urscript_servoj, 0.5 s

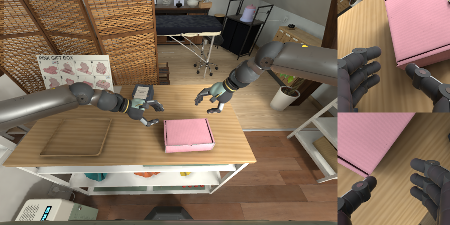R joints 108 51 -109 105 -56 14 98, 577 -171 1033, 18 41 -89, 60 68 43, 48, tips 0 -34 145, 23 32 147, 0 31 147, -23 31 146. L joints 79 56 -90 114 -35 6 123, 540 56 1007, 23 -74 -63, -85 17 -50, 35, tips 0 26 144, 23 -26 147, 0 -27 146, -23 -27 146. Torso joints 765. Base. Head 0 49. Camera 134 1 1489, 66 0 -75, 0 -100 0
servoj([1.8771, 0.8964, -1.8975, 1.8367, -0.9692, 0.2493, 1.7058]) # right
rq_move(159) # right
set_thumb([0.000, -0.034, 0.145]) # right
set_index([0.023, 0.032, 0.147]) # right
set_middle([0.000, 0.031, 0.147]) # right
set_ring([-0.023, 0.031, 0.146]) # right
servoj([1.3798, 0.9730, -1.5680, 1.9920, -0.6169, 0.0970, 2.1442]) # left
rq_move(185) # left
set_thumb([0.000, 0.026, 0.144]) # left
set_index([0.023, -0.026, 0.147]) # left
set_middle([0.000, -0.027, 0.146]) # left
set_ring([-0.023, -0.027, 0.146]) # left
set_torso([0.765])
set_base([0.000, 0.000, 0.0000])
set_head([-0.0004, 0.8484])

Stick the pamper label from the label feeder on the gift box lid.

servoj([1.8768, 0.9003, -1.8981, 1.8374, -0.9668, 0.2504, 1.7008]) # right
set_middle([0.000, 0.032, 0.147]) # right
set_ring([-0.023, 0.032, 0.147]) # right
servoj([1.3111, 1.1010, -1.5425, 1.7640, -0.4209, 0.2707, 1.8041]) # left
rq_move(176) # left
set_thumb([0.000, 0.029, 0.145]) # left
set_index([0.023, -0.028, 0.147]) # left
set_middle([0.000, -0.028, 0.147]) # left
set_ring([-0.023, -0.028, 0.147]) # left
set_base([0.000, 0.000, 0.0005])
set_head([0.0011, 0.8475])
